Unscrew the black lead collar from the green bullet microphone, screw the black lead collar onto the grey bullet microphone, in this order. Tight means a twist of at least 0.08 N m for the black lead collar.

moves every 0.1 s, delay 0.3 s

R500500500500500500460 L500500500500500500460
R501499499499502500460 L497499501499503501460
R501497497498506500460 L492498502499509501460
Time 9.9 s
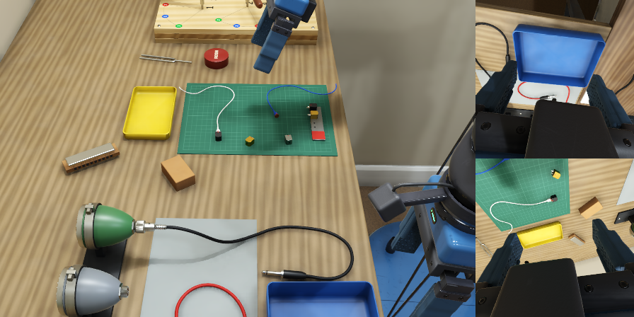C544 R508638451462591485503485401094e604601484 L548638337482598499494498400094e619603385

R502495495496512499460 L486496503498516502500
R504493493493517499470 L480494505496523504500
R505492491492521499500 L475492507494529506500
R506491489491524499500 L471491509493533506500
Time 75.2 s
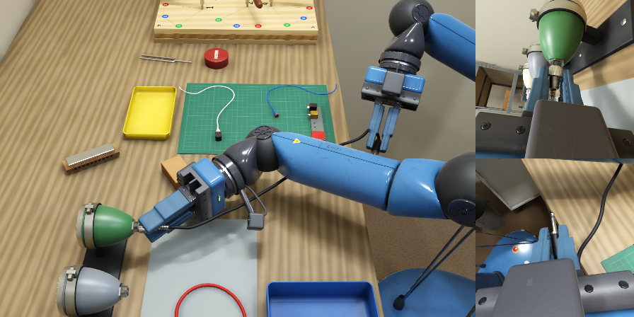C544 R557662419473564428406500535011e646649441 L464663376422517439501597526018e577636370

L500503501549499499500
L500502502549499499500
L500502502549499499500
L500501503549499499500
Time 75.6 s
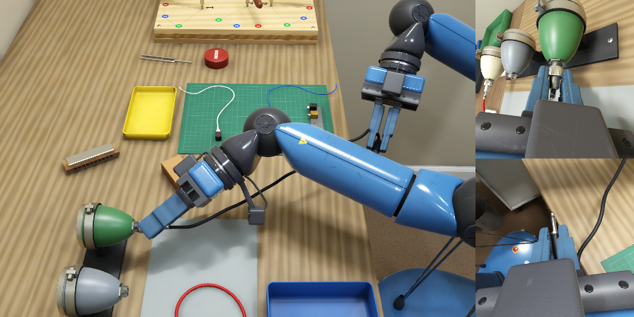C544 R557662419473564428406500535011e646649441 L464664376423551462502562578018e581641361

L500501503549499499500
L500500503549499498500
L500500503547499498500
L500499503545499498500
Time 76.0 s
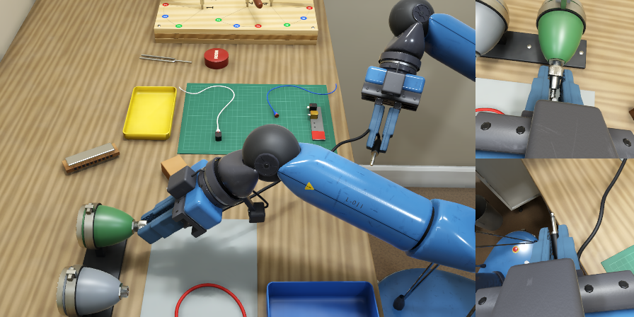C544 R557662419473564428406500535011e646649441 L464665378424564508503491600018e585645351

L500499503541499498500
L500498503538499498500
L500498502535499497500
L500498502531499497500
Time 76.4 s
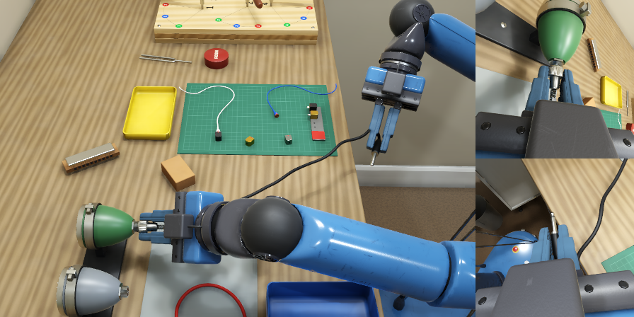C544 R557662419473564429406499535011e646649441 L464664379425544549503427569018e588647343

L500498501523499498510
L500499501511500499509
L500499501502500499500
hold
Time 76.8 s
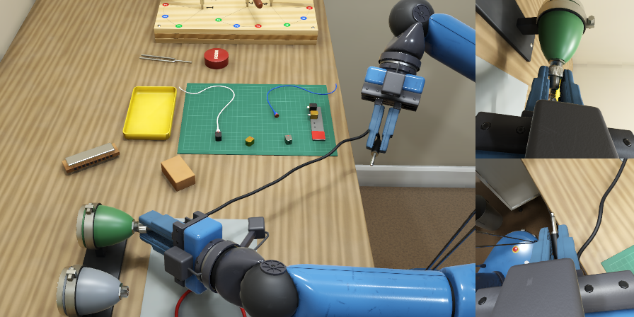C544 R557662419473564429406500535011e646649441 L464663379425515564501403525018e588647341

hold
L500501500
L500501500495500500500
L500501500484500500500
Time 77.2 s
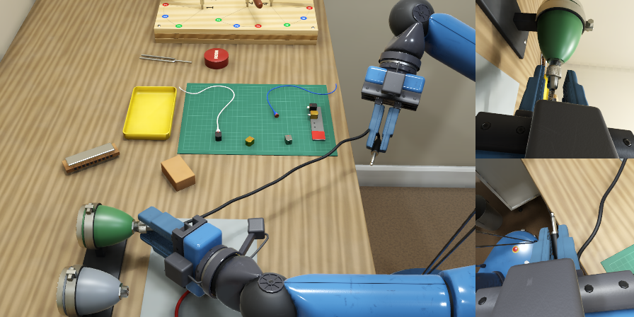C544 R557662419473564428406500535011e646649441 L464663379425513564501402520027e588647341

L501502500473500501500
L501502500467500501500
L500502499464500501500
L499502498460500501500
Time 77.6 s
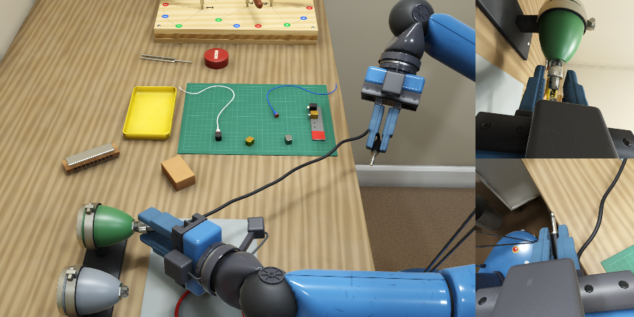C544 R557662419473564428406500535011e646649441 L464663379425523561501407536027e589647342

L499502497456500501500
L499501496453499501500
L500501496452499501500
L500500496450500501500
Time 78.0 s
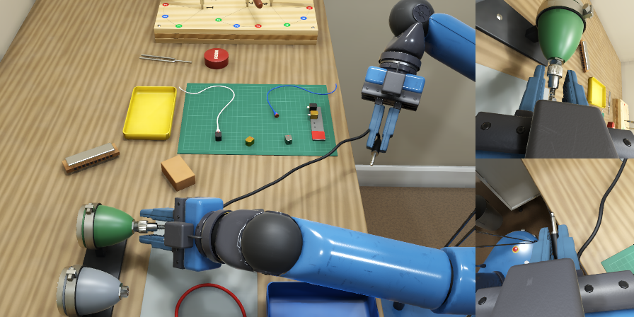C544 R557662419473564428406500535011e646649441 L464665379424552539502442581027e587646347

L500499496449500502500
L500499496450500502500
L500499497449499501500
L500498497449499501500
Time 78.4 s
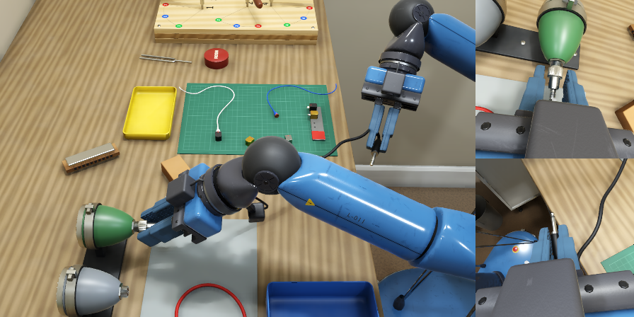C544 R557662419473564428406500535011e646649441 L464665377423564494502512599027e583643356

L500498498450500501500
L500498499455500501500
L501497500464500501500
L501497500477500501500
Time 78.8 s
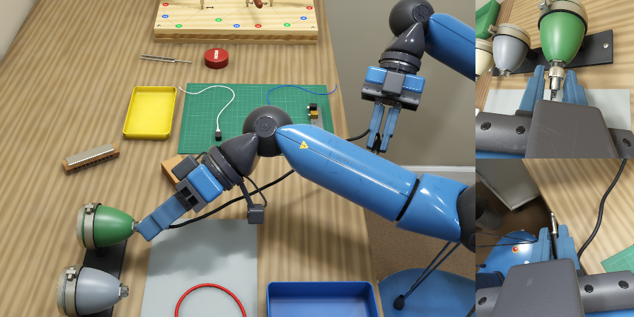C544 R557662419473564428406500535011e646649441 L464664376423540451501578563027e579638367

L500499500490500500500
hold
L500500500500500500500
hold
